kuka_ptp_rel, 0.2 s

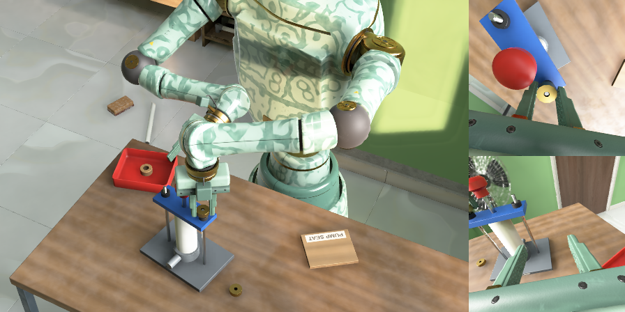R joints 66 20 -97 127 31 -132 -42, 463 -25 158, 95 6 -31, 7 -100 0, 64. L joints 112 25 -105 77 -107 100 -112, 571 147 209, 1 -1 -100, -75 66 -1, 29. Torso joints 303. Base. Camera 1299 878 1394, -53 -47 -70, -67 74 1

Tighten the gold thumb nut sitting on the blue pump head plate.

R: PTP_REL {A1 0.02, A2 -0.01, A3 -0.02, A4 -0.05, A5 -0.01, A6 0.05, A7 0.00}
L: PTP_REL {A1 0.13, A2 0.01, A3 -0.28, A4 0.00, A5 0.24, A6 -0.26, A7 -17.17}
L: GRIP(24.6)
